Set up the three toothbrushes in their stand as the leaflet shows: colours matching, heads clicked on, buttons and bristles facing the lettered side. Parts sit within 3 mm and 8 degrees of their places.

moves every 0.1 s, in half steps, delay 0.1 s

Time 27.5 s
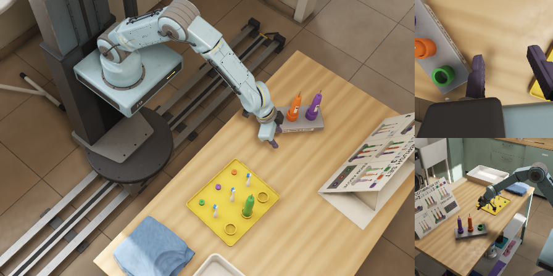C560 R569856458550585483467501405050e485765500

R477506424498560502500
R477506428500560502500
R479506428500560500500
R477506428498558502500
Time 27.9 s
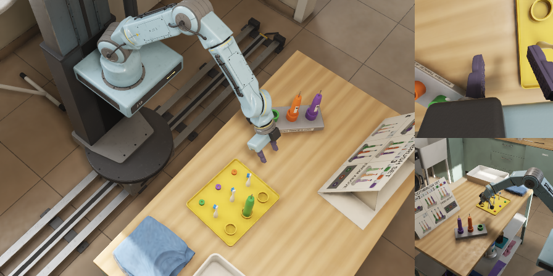C560 R563857441537585463429501430050e494768509

R477504428498558502500
R478504430500560502500
R478506430500560502500
R478506430500560502500
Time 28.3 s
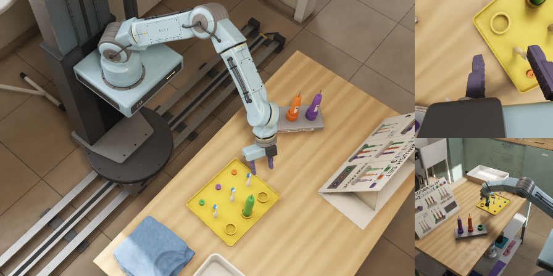C560 R558858426517585451405500468050e506780514

R476504432500558500500
R476504434498556500500
R479504440498550502500
R483504456500538502500
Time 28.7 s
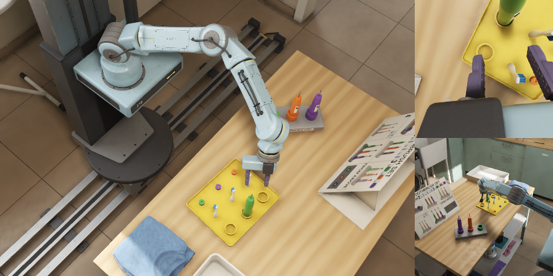C560 R553859411493585448401499511050e515796509

R489504473500526500500
R494502487
R499502494500502500500
R500498500500500500500
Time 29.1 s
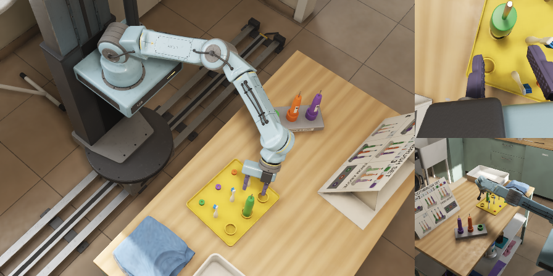C560 R551860406485585450404499527050e516805501

hold
R498502498
R490506485
R481512472500500500490
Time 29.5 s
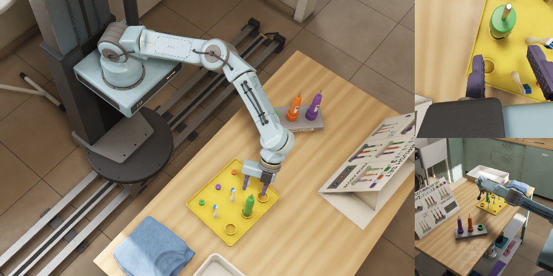C560 R550860406485585450404499527050e515805501

R477514462
R479512460500500500488
R485508474
R489504489
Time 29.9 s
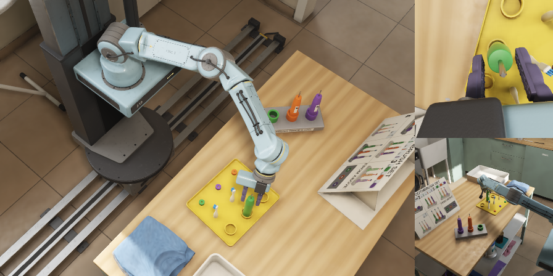C560 R546863398484585450404499528036e513808495

hold
R498500498
hold
R500500500500500500464
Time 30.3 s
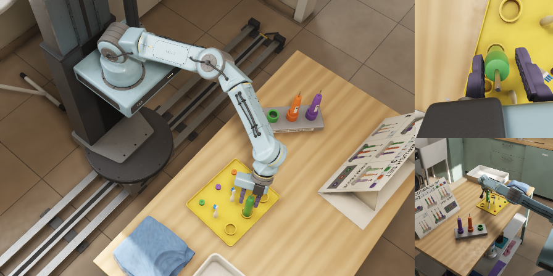C560 R545863397485585450404499528036e513808494

hold
hold
hold
hold
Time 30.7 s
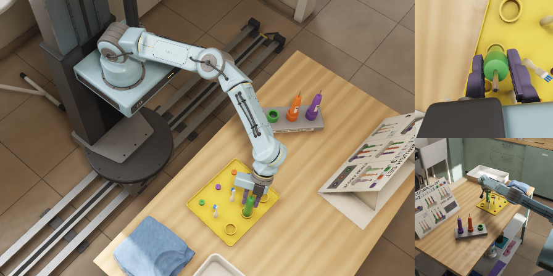C560 R545863397485585450404499528027e513808494

hold
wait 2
R500490500e502500504
R500478500
R500462502
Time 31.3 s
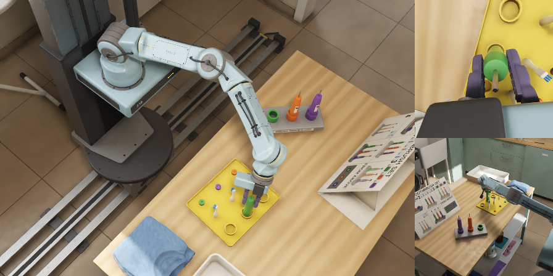C560 R545862397485585450404499527026e513808494

R501450508500496500500
R511438529500478500500
R520430554500462500500
R525430572500454500500
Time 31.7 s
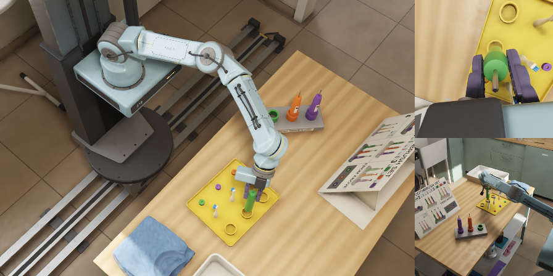C560 R546852400488585449402499520026e512800497

R525442576500450500500
R523460572500446500500
R520476564502446500500
R517488558502444500500
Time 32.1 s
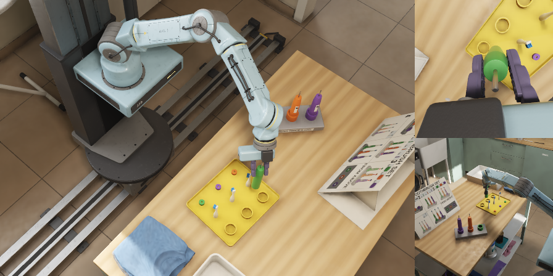C560 R551839415508585448402499482026e506780511

R515494557500442500500
R515498561500442498500
R515500563500442500500
R516502565500440500500
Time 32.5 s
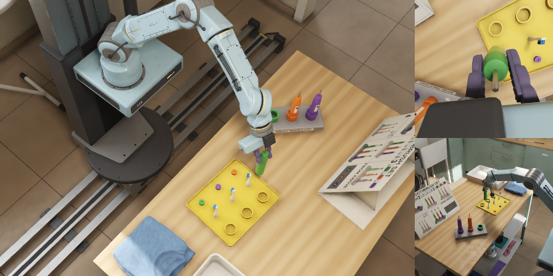C560 R555838428530585457418499442026e494766513

R514504567502440500500
R514504567502440500500
R514504565500442500500
R512504565500442500500e467490476
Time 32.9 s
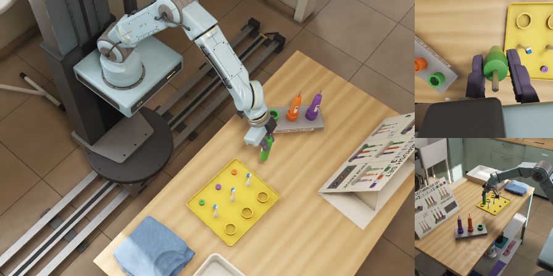C560 R558838443546585475453499412026e482759507

R512504567502440500500e473496475
R512504567502442500500
R512504565502442500500
R509504563500440500500
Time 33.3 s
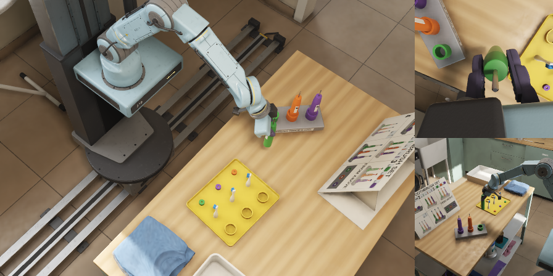C560 R561839458552585497495499400026e476757502

R509506561500440498500
R509506557502442500500
R507506556502442500500
R507508564502440500500
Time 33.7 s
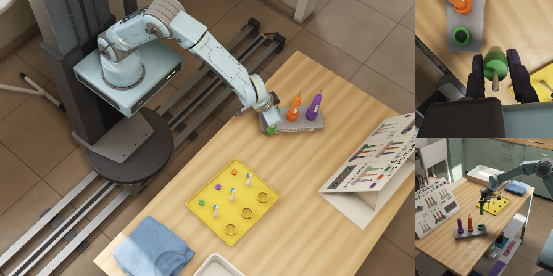C560 R564840472548585520539499408026e475760496

R508512572500442500500
R508516566500446500500
R506518554502454500500
R504520536502472500500
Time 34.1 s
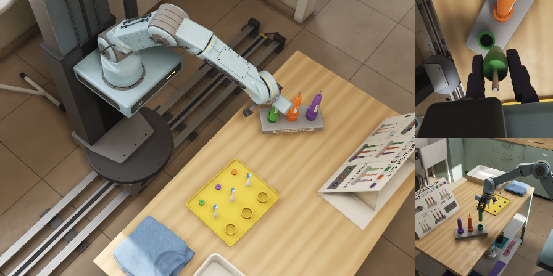C560 R565843486535585539575499434026e478764493

R503524524500490500500
R502514514
hold
hold
